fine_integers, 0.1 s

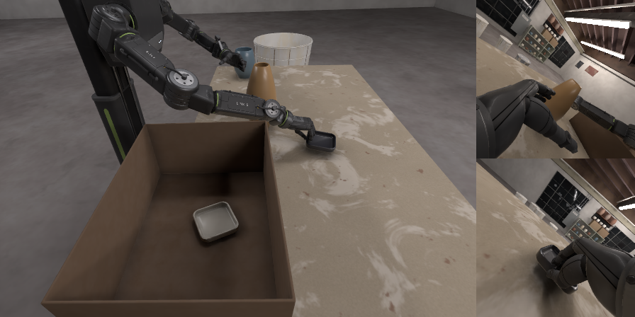R 724 -234 38, 36 10 -93, 93 8 37, 0, tips 14 34 103, 17 46 106, 3 43 104, -11 39 102, -23 42 92. L 422 73 215, -11 -99 -9, -99 11 2, 81, tips 13 10 103, 18 -89 104, 3 -89 105, -11 -90 102, -24 -88 86. Camera 543 -1051 572, -8 78 -62, 100 7 -4
72387,-23415,3833,19449,21509,4684,0,1439,3378,10296,1714,4648,10570,296,4288,10429,-1056,3898,10174,-2342,4197,9184,42164,7299,21506,11969,-13133,10792,8060,1265,1029,10332,1775,-8899,10427,333,-8948,10526,-1056,-9014,10208,-2365,-8787,8574

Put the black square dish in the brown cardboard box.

72104,-25731,7950,19360,21578,4801,0,1647,6551,8302,1529,2116,9158,385,3506,10010,-883,3424,9952,-2350,4278,9182,42126,7290,21517,11972,-13145,10802,8060,1264,1028,10332,1775,-8898,10428,333,-8947,10526,-1057,-9014,10208,-2365,-8787,8575
